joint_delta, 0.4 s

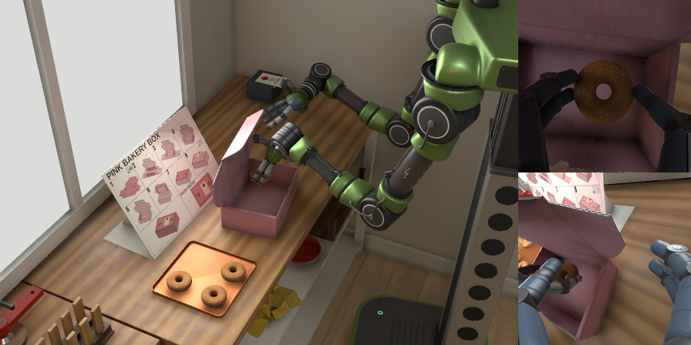R joints 22 8 100 81 -97 54, 609 -214 201, 71 49 -52, 36 -87 -33, 99, tips 0 -59 146, 12 58 147, -12 58 147. L joints -27 13 95 27 -69 105, 595 -60 105, 46 -1 -89, -2 -100 0, 62, tips 0 40 146, 12 -38 147, -12 -39 147. Torso joints 627. Base. Camera 163 1589 1414, 20 -77 -61, -97 -26 0

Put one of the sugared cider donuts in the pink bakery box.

R500500500500500500501t500500500i500500500m500500500 L505507449512536473485t500497500i500502500m500503500 B500500500
